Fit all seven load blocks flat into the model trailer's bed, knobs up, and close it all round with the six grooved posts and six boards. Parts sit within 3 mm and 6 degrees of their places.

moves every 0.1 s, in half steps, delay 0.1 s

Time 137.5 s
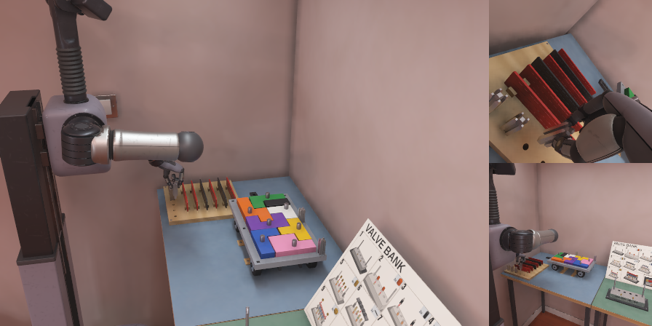C525 R445692626500600500598500522003t513527603i514550605m506537555r492534550e461628558

R617448483
R624458481e508466426
R627468481r500501499e505476433
R628474480e501484446
R629478481e500486453
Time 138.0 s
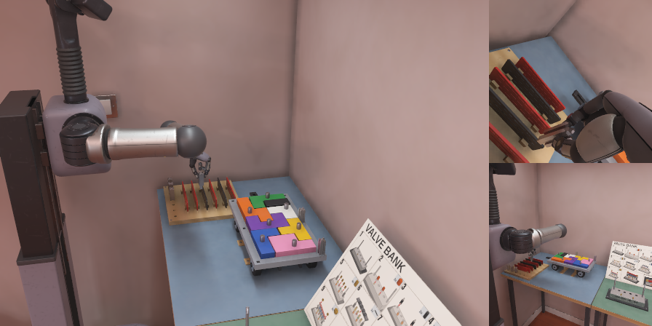C525 R469684622500600500598500522004t513527603i514550605m506538553r492535548e463621544

R629482481501502499500e499490466
R629486481e499496477
R628490480e499502486
R628492480e500504494
R628494480e500506506
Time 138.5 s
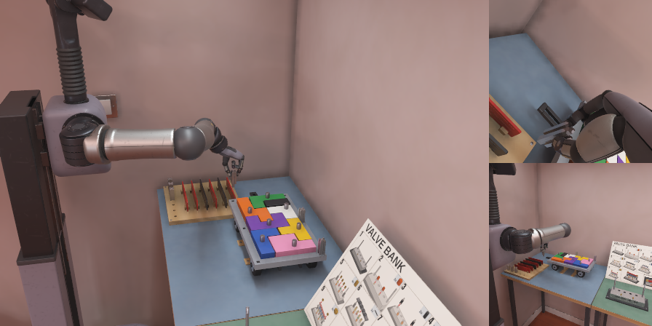C525 R497681618500600500598500521004t513527603i514550605m506538553r492536547e463620539

R628498480e502512518
R629502481e501518528
R622506483e499522537
R610510484e500528550
R586514487
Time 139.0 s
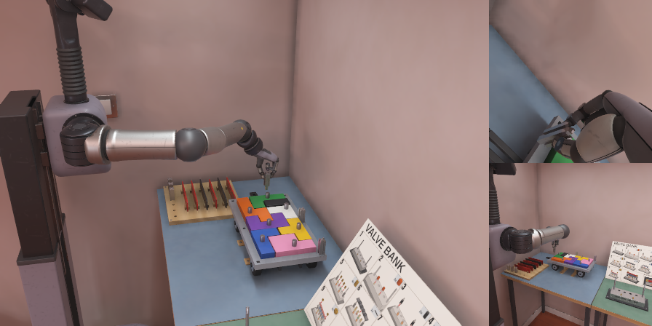C525 R525681613500600500598500521004t513527603i514550605m506538553r492536547e463623546

R558516491t502510498r500501499
R531512496
hold
R501502501
hold
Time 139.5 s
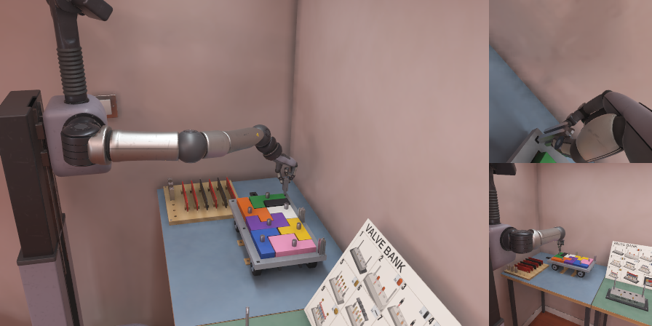C525 R536684612500600500598500521004t513528604i514550605m506538553r492537547e463627551

hold
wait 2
R497496503
R496496504
hold
hold
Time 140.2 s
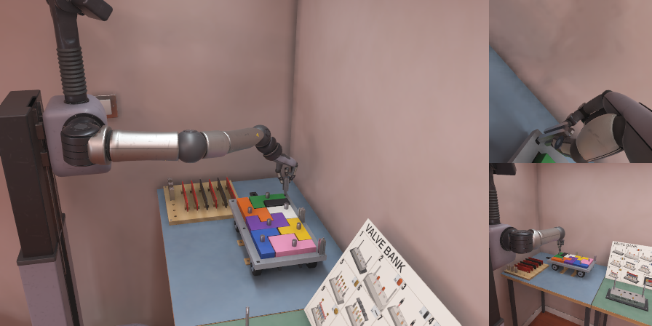C525 R536684612500600500598499521004t513528604i514550605m506538553r492537547e463627551

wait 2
R499498499499502501500
R499500499497504503500
hold
R497500500
R497502500
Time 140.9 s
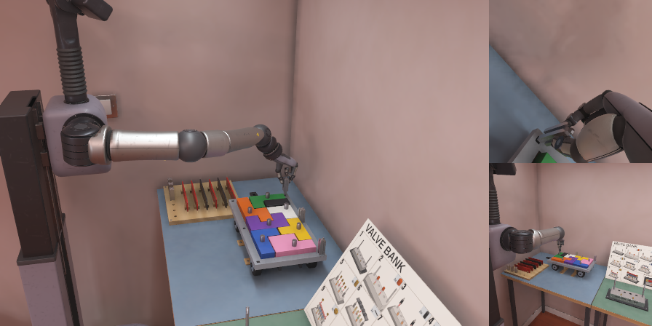C525 R536684612499600499598501520004t513528604i514550605m506538553r492537547e463627552

R497506500
R497510500
R499512501
R499512501
R497514500
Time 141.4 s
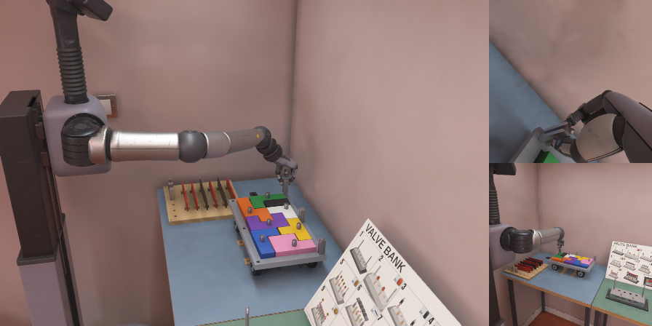C525 R536687612499600499598501520004t513528604i514550605m506538553r492537547e462628553

R497514500500502500500
R497512500
R497508500
hold
hold
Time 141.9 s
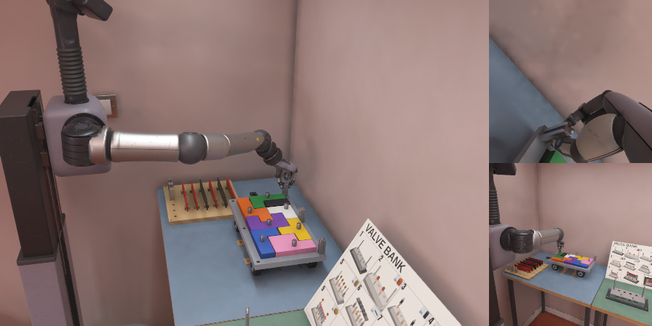C525 R536689612499600499598501519004t513528604i514550605m506538553r492537547e462629553

hold
R499498501t501506498i500495498
Rt500501500i500499500
Rt500499500i500501500
R497496500t500497500i500502500
R497486500t500496500i500503500
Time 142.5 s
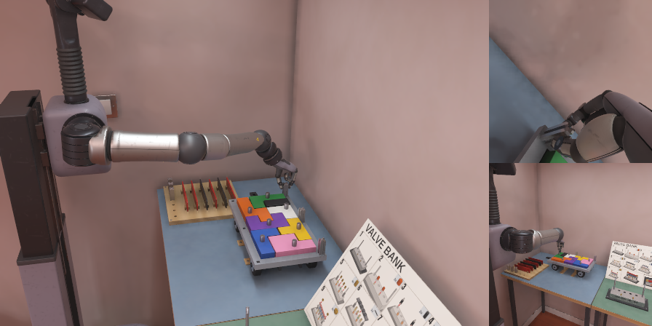C525 R536689612499600499598501519006t513526604i514552605m506538553r492537547e462629554

R497470500t500496500i500504500
R497452500t500496500m500500501r500500501
R492440503i500503500m500499504r500499504
R468448508i499502500m500500505r500499504e502470472
R438466517i499502500m500500505r500499504e503476462
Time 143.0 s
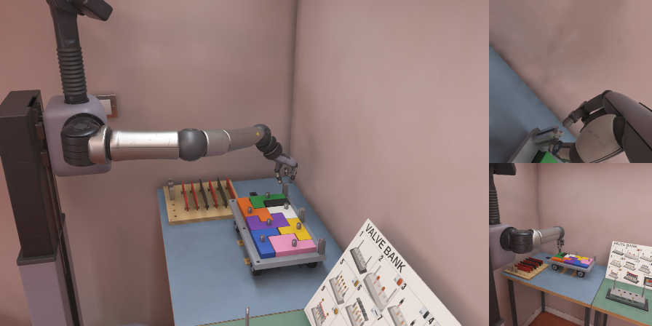C525 R535681612499600499598501519013t513521604i514557605m506537556r492536549e463624551

R406486522500498500500m500500505r500499504e504482455
R386498528m500499503r500499504
R375506532m500500503r500499503
R372512532r500499502
R372512532e500494494
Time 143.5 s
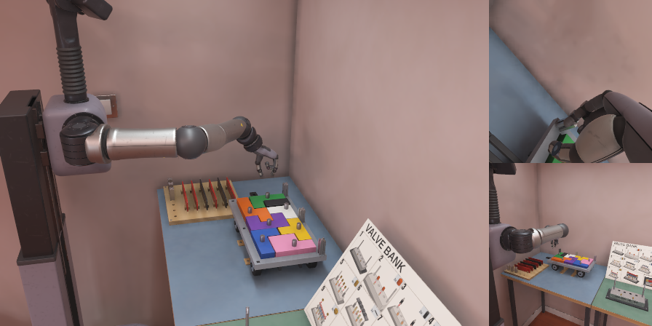C525 R514679617500600499598501520014t513521604i513558605m506536562r492534555e463620543

R372514532e500502503
R372518532500498500500e500506511
R375518532e500506524
R375522532e500510530
R375522532
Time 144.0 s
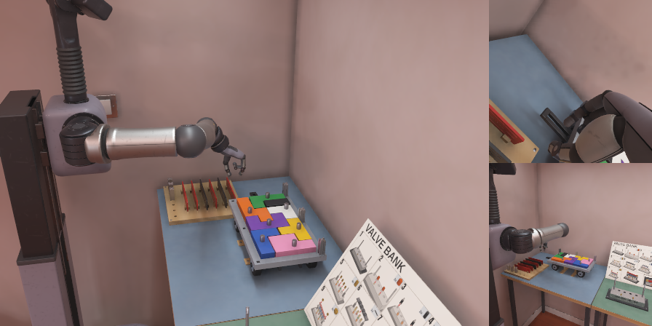C525 R487683624500600500598500520014t513521604i513558605m506537562r492534555e463620546

R375522532
R375524532
R377528530500498500500e491526560
R377530530
R378534532
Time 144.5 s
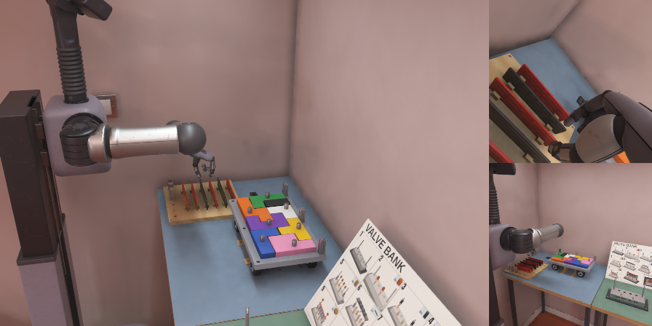C525 R461688630500600500598500521014t513521604i513558605m506537562r492534555e462624558

R382536530
R393538527e474540569
R409540522
R437536515
R464530510
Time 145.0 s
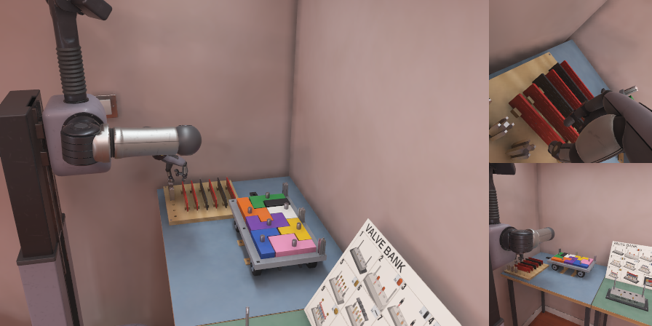C525 R438697636500600500598500521014t513521604i513558605m506537562r492534555e456632572

R485518505
hold
R497502500
hold
hold
hold
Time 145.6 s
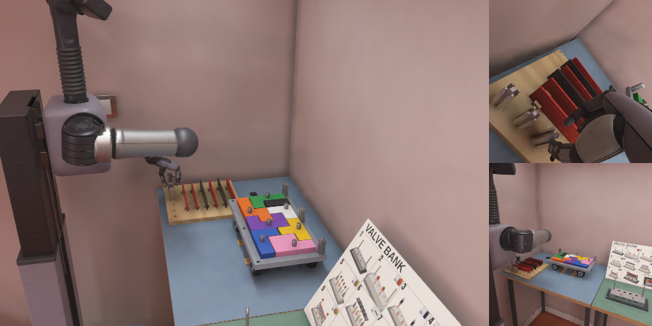C525 R435700637500600500598500521014t513521604i513558605m506537562r492534555e455634574

hold
R501500499
R503500497
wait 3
R499514501
R499528501t500503500i500497500
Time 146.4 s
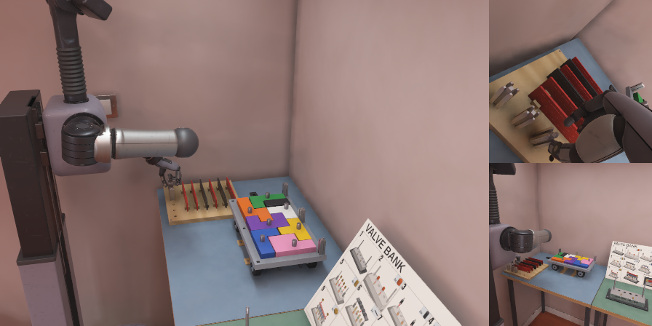C525 R435700637500600500598500521014t513521604i513558605m506537562r492534555e456634574

R499538501t500504500
R499534501i500497500
R500526500
R499516499t500506499i501494499m500500498r500500499
Rt499500500i500499500m499500500r499500500
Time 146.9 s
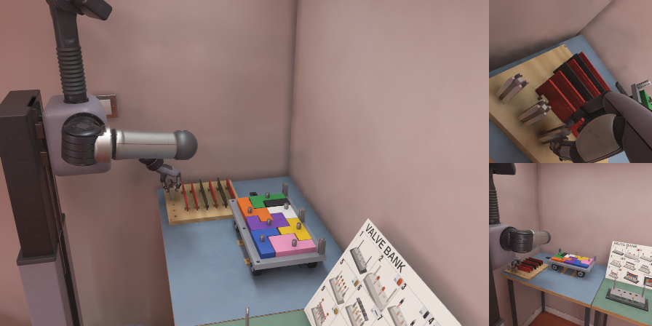C525 R435707637500600500598500521007t513525604i513554605m506537562r492534555e454637575

Rt500504499i500496499m500500499r500500499
Rt501508498i501492498m500500497r500500497
Rt500505499i500495499m500500497
Rt500503500i500498500m500500497
R499492501t500503499i500498499m500500497r500500498
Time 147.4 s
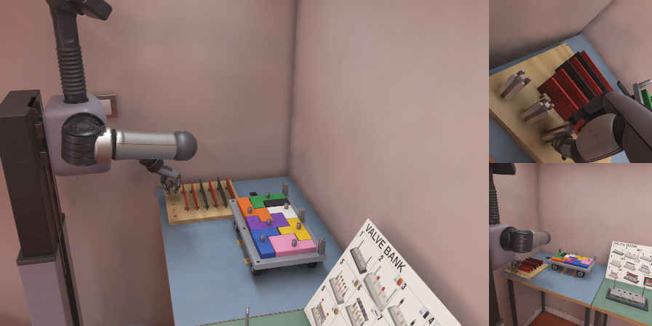C525 R435707637500600500598500521004t513527604i513552605m505537559r492534552e454637575

R499478501t500505499i501496499e504494496
R500458500i501495499m500500498r500501498e508486491
R501440496m500500498
R513428477500508500500t500505499r500501498
R532426448500520500500t500506498i500494498e527450454
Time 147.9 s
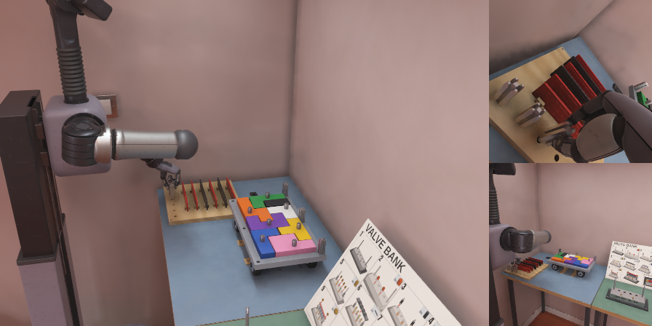C525 R435700636500600500598500521004t513528604i513552605m505537555r492535550e456633573

R551434419500532500500r500501499e531438434
R563446400500538500500t501508498i501492498m500501499r500501499
R568458391500542500500t501509498i501491498r500501499
R571466385500544500500t501510497i501490497m500501498e518440405
R571472385499544499500t501511496i502489496r500500499e512448399
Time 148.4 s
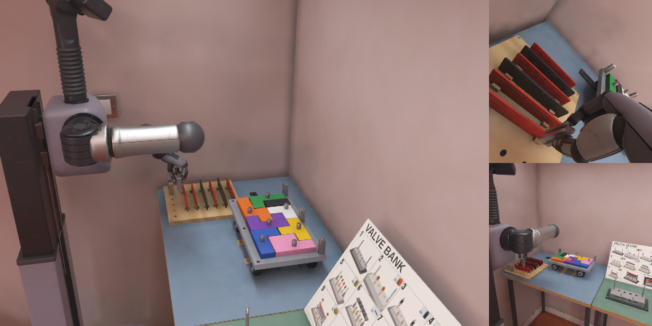C525 R447688618500600501600500497004t513528604i513551605m505538554r492536548e462621555

R571474385499544499500e506458391
R571478385499544499500e498480384
R572478384500544500500e489482386
R572482384500546500500e481486385
R572484384499546501500e475488389
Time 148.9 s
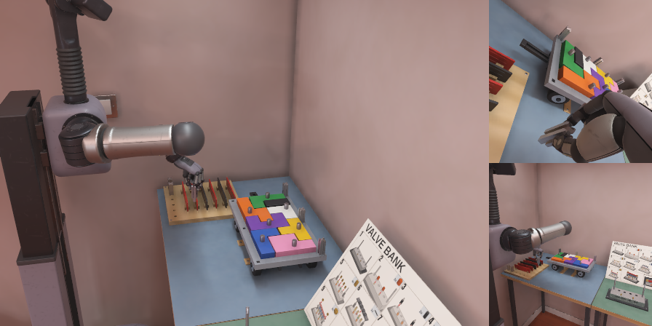C525 R463683593500600501594500465003t513528604i513551605m506538553r492536547e462615530

R571486385497544500500e469494398
R572488387497544500500e465494405
R572488387499544499500e461498415
R573490385499544499500e459500421
R572492384499544499500e459502432
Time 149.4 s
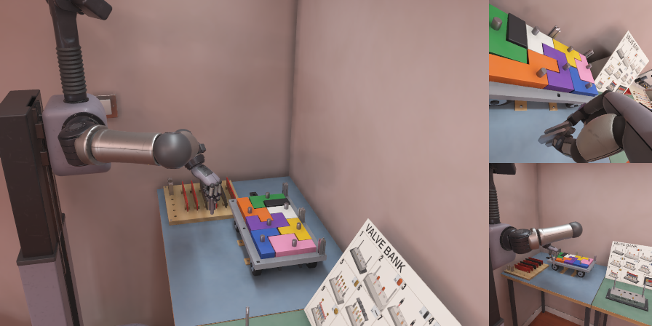C525 R479680568500600500577500436003t513528604i513551605m506538553r492536547e454614510

R572492384499544499500e461504439
R571494385499546499500e465508449
R571496385499546499500
R571500385500544500500
R573504385500544500500
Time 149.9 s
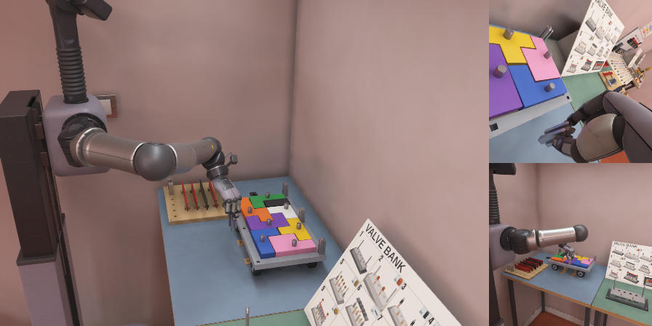C525 R495679543500600500551500414003t513528604i513551605m506538553r492536547e447615499

R568508391499542499500
R563514400499540499500
R548518422499530499500
R532520448499520499500
R516518474499510499500e506512505
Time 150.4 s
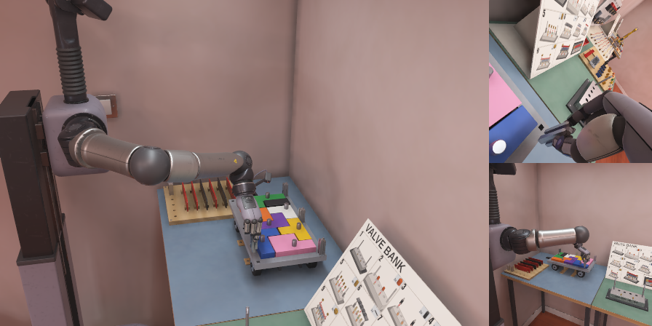C525 R508682521500600500525500403003t513529604i513551605m506538553r492536547e446616498

R507510490e503510503
Re500506500
R499498501
Rt502511497
hold
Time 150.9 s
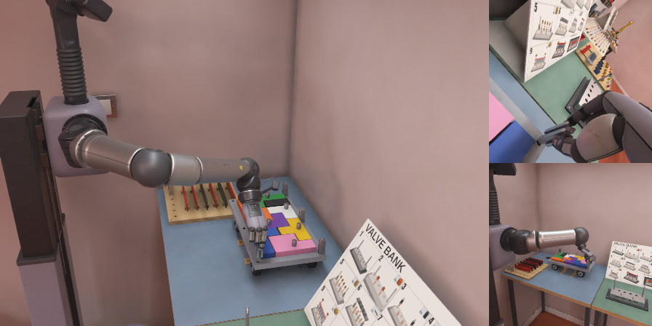C525 R510684518500600500522500402003t513529604i513551605m506538553r492536547e447617498

hold
hold
R499496504
hold
hold
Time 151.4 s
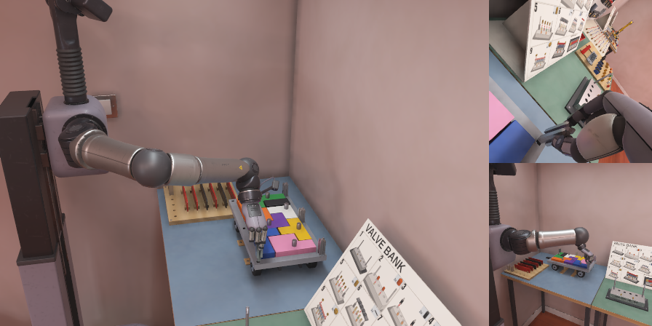C525 R510684519500600500522499402003t513528604i513551605m506538553r492536547e447617499

R497498503
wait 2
R497498500500502500500
R497500500
R496500502501504501500
hold
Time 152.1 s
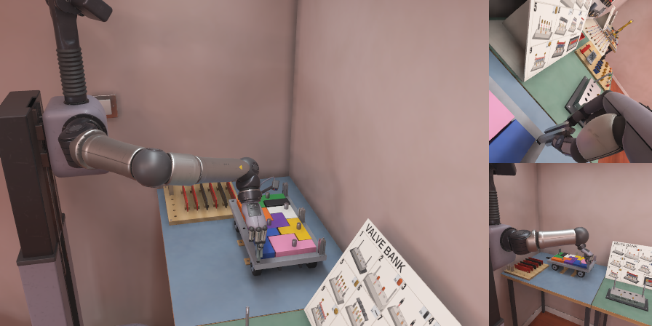C525 R509684519500600500521500402003t513528604i513551605m506538553r492536547e447617499

R497502503
R499506501
R499510501
R499512501
R499512501
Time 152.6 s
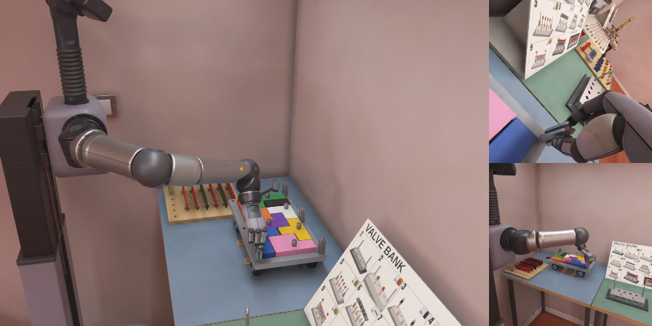C525 R509686519500600500520500402003t513528604i513551605m506538553r492536547e447618499

R499514501
R499512501
R499512501
R499510501
hold
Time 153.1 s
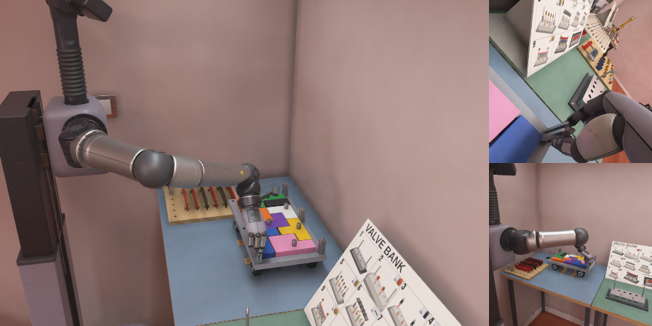C525 R509689519499600500520500402003t513528604i513551605m506538553r492536547e448619500

hold
Rt501509497i501492497
Rt500503499i500497499
R499498501t500499500i500501500
Rt500498500i500502500
Rt500497500i500503500
Rt500496500i500504500
Rt500495500i500504500m500500503r500499503
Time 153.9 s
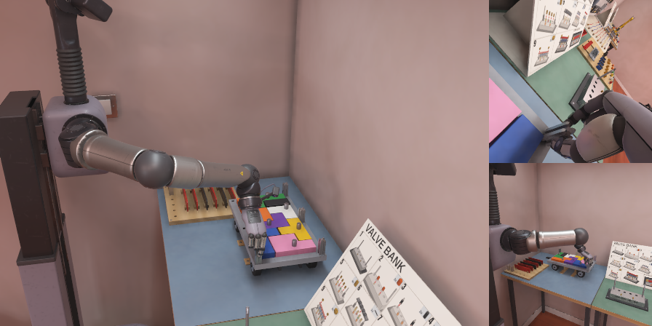C525 R509689519500600500520500402009t513525604i513555605m506538553r492536547e448619500

Rt500496500m500500505r500499504
Rt500497500i500502500r500499504
Rm500500505r500499505
Rm500499503r500499504
R497486503m500500502r500499503
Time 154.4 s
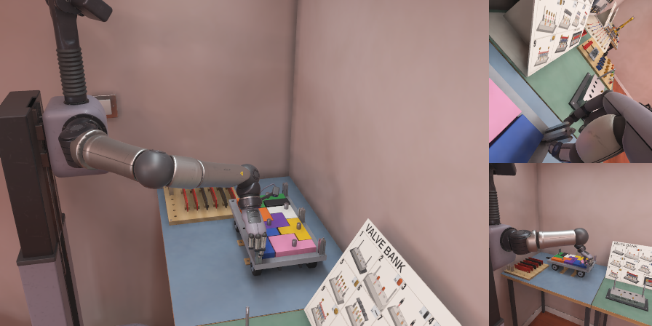C525 R509689519500600500520500402015t513520604i513558605m506538559r492534554e448619500

R497470503m500500502
R495446506501498499500r500500501
R491428513500496500500e487484485
R475430539500486497500m500499501e485480486
R456444571500474497500e490484490
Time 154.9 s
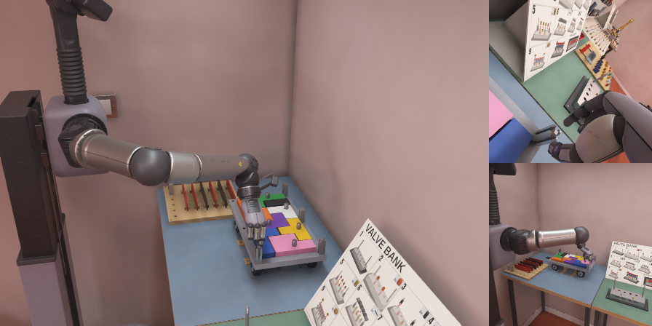C525 R508679521500600501523501403015t513520604i513558605m506537561r492534555e446616497

R439468599500466497500e496486499
R432480612500462497500m500500501e505488507
R429494617501460499500e512490514
R429500617503458497500e518492522
R428506619503458497500e525494532
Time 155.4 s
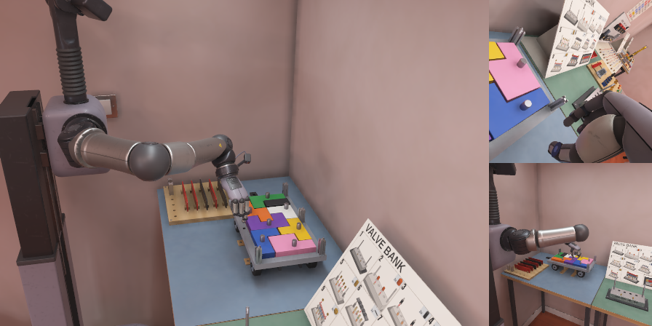C525 R495674544503600501549500413014t513520604i513558605m506537563r492534555e447613499

R427508617503458497500e531498543
R427510617501458499500e536498550
R429512617503458500500e539500564
R430516617503460500500e541500571
R430518617504460498500e541504579
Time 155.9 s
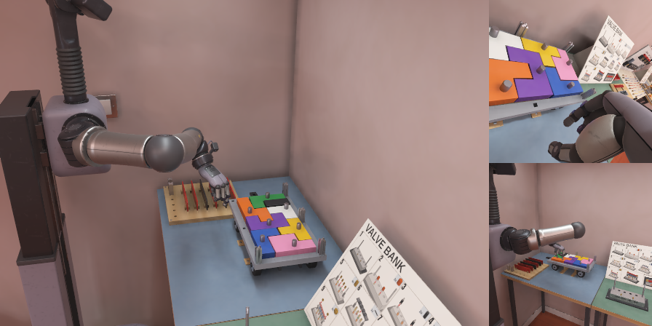C525 R479677569504600504574500432014t513520604i513558605m506537563r492534555e455613511

R428518616504460498500e539506585
R429518615504458498500e533510594
R429520615504458498500e528512602
R431522616504458498500e523514608
R431522616504460498500e517518608
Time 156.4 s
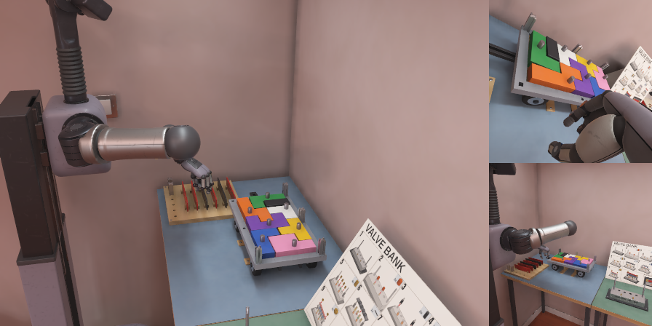C525 R465681594503600507591500458014t513520604i513558605m506537563r492534555e462614532

R429524615504460498500e509524611
R429526615504460498500e501524610
R429528615504458498500e496526605
R431530613504458498500
R431532613504458501500
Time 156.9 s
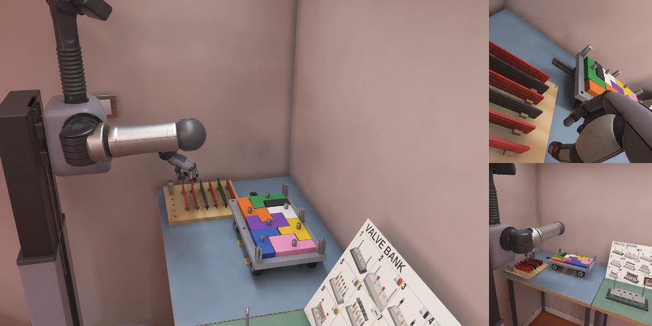C525 R450687619502599511599500487014t513520604i513558605m506537563r492534555e462620556

R432534612504460501500
R433536610504460501500
R439540601506464500500e466534581
R445540588503468500500e467536568
R460538564503478500500
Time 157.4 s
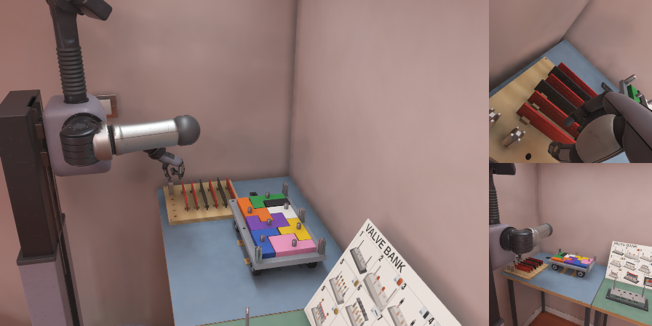C525 R435696643498599513599500517014t513520604i513558605m506537563r492534555e456625575

R476532541503486500500
R489520517
hold
hold
hold
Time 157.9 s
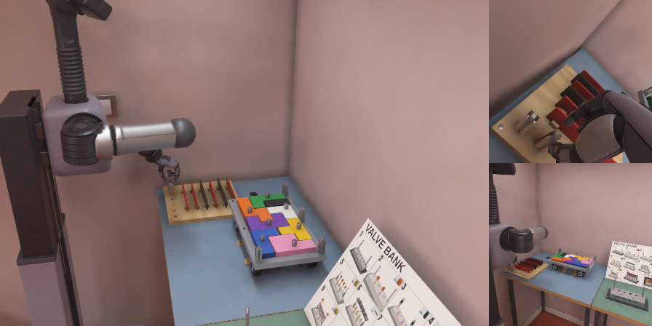C525 R433700646497599514598500521014t513520604i513558605m506537563r492534555e453628579

hold
R499498501
R500506500500498500500
R500518500
R500532500t500504500i500497500
R500536500
R500532500
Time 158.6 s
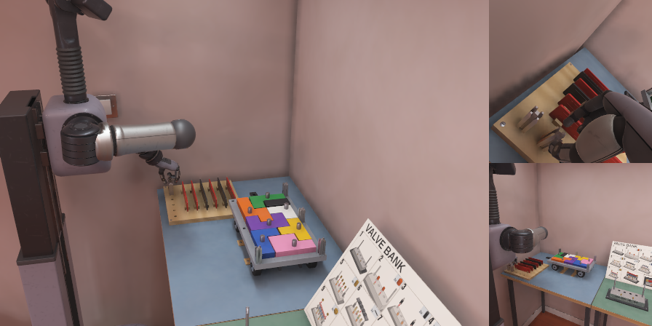C525 R433704647497599514598500522011t513523604i513556605m506537563r492534555e453630580

R500522500t500501500i499500500
Rt500505499i500496499m500500499r500500499
Rt500499500i500501500m499500500r500500501
Rt500504499i501496499m500500499r500500499
Rt500502501i500499501m500500501r500500501
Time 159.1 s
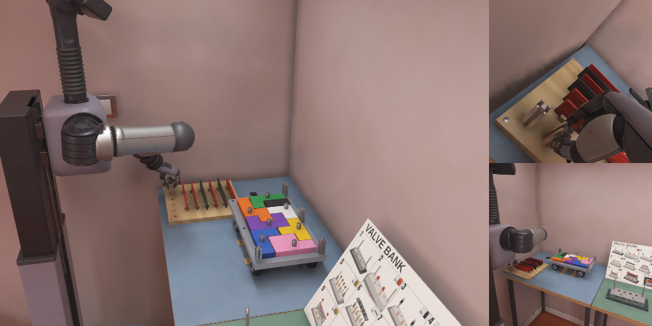C525 R433707647497599514598500522006t513526604i513553604m505537562r492534555e452632580

hold
Rt500497501i500498501
Ri500496500
R500500500i500495500
Ri501495500
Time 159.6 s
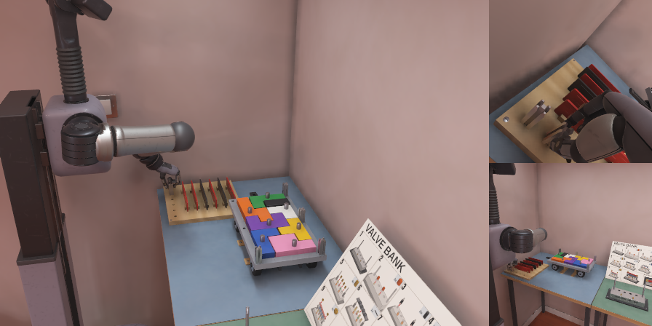C525 R433707647497599514598500522007t513524605i513551606m505537563r492534556e452632580

Rt500504499i500498499m500500499
Rt501509498i501495498r500500499
Rt501514496i501491496m500500497r500500497
Rt501514496i502488496
Ri502488495m500500497
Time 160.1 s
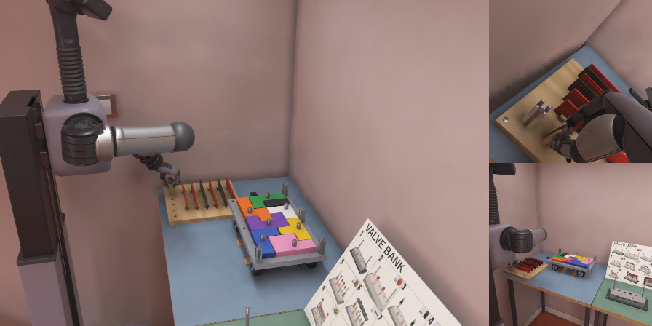C525 R433707647497599514598500522004t513527604i513549605m505537560r492534554e452632580

R497488500m500500497r500500498
R499474499r500500498
R504454493i502489496m500500497r500500498
R512440484e517468475
R530432462m500500497r500500498e529458451
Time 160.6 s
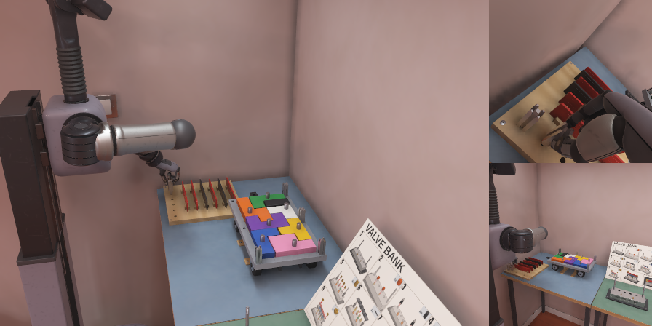C525 R434699645497599514598500522004t513526604i514549605m506537556r492534551e454628578

R549432439e539452422
R563440417
R573450407m500500498r500501498
R574460402
R575464401e518460369
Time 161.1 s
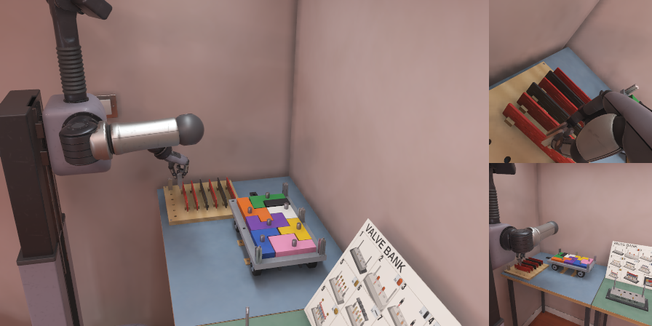C525 R447689629497599514598500522004t513527604i514549605m506537553r492535548e462617558

R575468401
R577472399m500501499r500501499
R578474401
R578478401
R577480402
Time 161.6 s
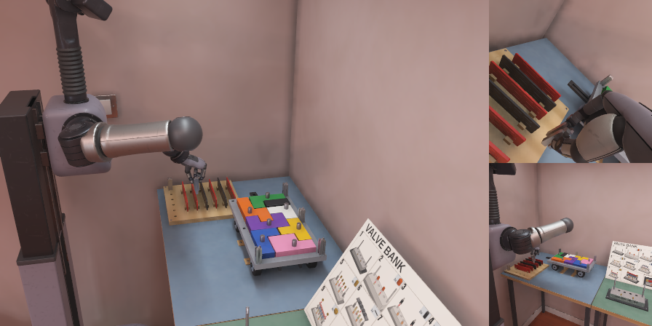C525 R464683607497599514598500522004t513527604i514549605m506538552r492536547e460610528

R577482399499502499500e456492377
R577484399
R578488398
R578490401
R578492401
